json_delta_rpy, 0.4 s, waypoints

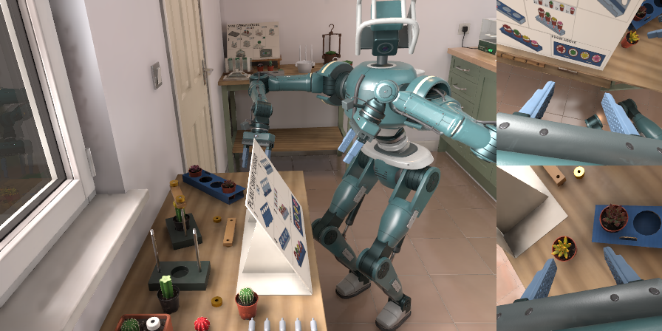R 519 -132 871, 41 28 -87, 48 -87 -6, 75. L 420 215 1005, 41 -29 -87, -57 -82 0, 75. Base. Camera 1224 983 1475, -47 -78 -41, -84 54 -6

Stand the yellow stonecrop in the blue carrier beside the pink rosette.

{"right": {"position": {"x": -11.7, "y": 35.5, "z": -7.7}, "rotation": {"roll": -3.0, "pitch": -2.1, "yaw": 4.1}}, "left": {"position": {"x": 0.0, "y": 0.0, "z": 0.1}}}
